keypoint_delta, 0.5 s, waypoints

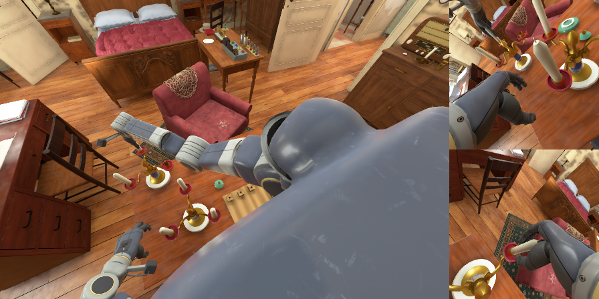R -452 624 430, 2 100 -4, -74 4 67, 32, tips 15 23 124, 23 70 126, 8 71 125, -10 40 62, -22 40 55. L -296 666 14, 0 100 0, 25 0 -97, 65, tips 15 -6 124, 24 -87 126, 6 -87 125, -10 -40 66, -22 -39 60. Base. Head -45 57. Camera 870, 0 84 54, 100 0 0

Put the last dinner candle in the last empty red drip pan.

R505424498501502501494500508t500498500i501501500m498501500r500500504l500499504 L500500500501500495499500504t500500500i500500500m500500500r500500499l500500500 B500500500
